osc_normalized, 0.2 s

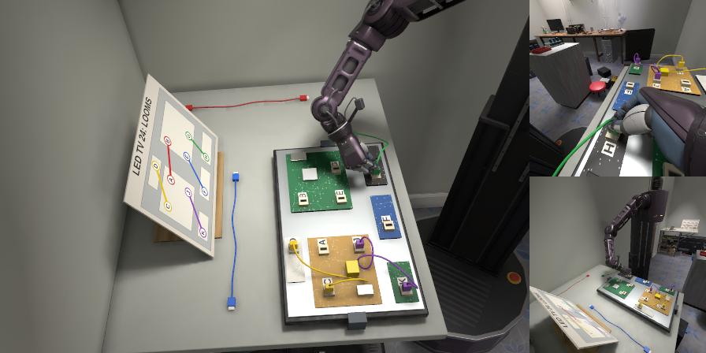R 240 -309 100, -44 51 -74, 81 58 -9, 0, tips 14 36 105, 15 46 106, 3 37 100, -8 35 47, -18 35 43. Base. Camera 1019 -71 1040, -50 -38 -78, -55 83 -6

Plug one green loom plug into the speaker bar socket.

[0.000, 0.003, 0.000, -0.011, -0.007, -0.028, 1.00, 0.000, 0.000, 0.000, 0.000, 0.000, 0.000, 0.000, 0.000, 0.000, 0.000, 0.000, 0.000, 0.000, 0.000, 0.000, 0.000, 0.000, 0.000]
